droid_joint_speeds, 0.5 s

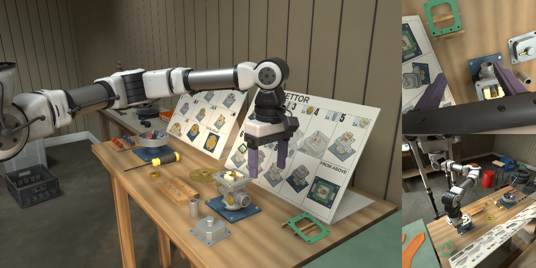R joints -37 91 83 90 89 97 30, 789 -77 137, 0 0 -100, -99 -10 0, 78. Torso joints 646. Base. Camera 341 -644 462, 41 85 -32, 90 -44 -3

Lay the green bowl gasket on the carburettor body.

[0.51, -0.10, 0.14, -0.59, 0.12, -0.17, 0.07, 0.25, 0.000, 0.000, 0.000, 0.000]
